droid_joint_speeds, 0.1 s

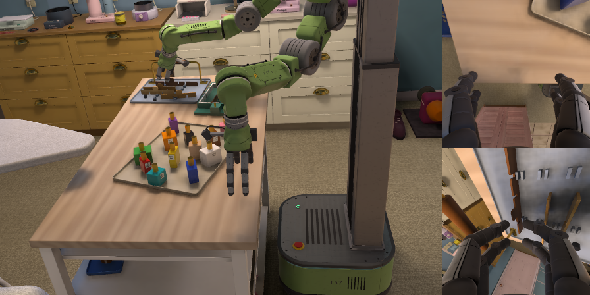R joints -3 36 4 47 -10 -82 -50, 704 -293 68, 34 -49 -80, 19 87 -46, 21, tips 18 -19 147, 18 19 147, -18 18 146, -18 -19 147. L joints 59 -20 67 55 45 -127 77, 288 537 94, 0 0 -100, 0 -100 0, 126, tips 18 74 147, 18 -74 147, -18 -74 147, -18 74 147. Torso joints 750. Base. Camera 136 1559 768, 17 -85 -49, -99 -14 -9

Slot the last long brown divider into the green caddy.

[0.00, 0.01, -0.01, -0.02, 0.00, 0.01, 0.00, 0.83, 0.000, 0.000, 0.000, 0.000, 0.000, 0.000, 0.000, 0.000, 0.000, 0.000, 0.000, 0.000, -0.01, 0.00, 0.00, 0.00, 0.00, 0.00, 0.01, 0.00, 0.000, 0.000, 0.000, 0.000, 0.000, 0.000, 0.000, 0.000, 0.000, 0.000, 0.000, 0.000, 0.000, 0.000, 0.000, 0.00]
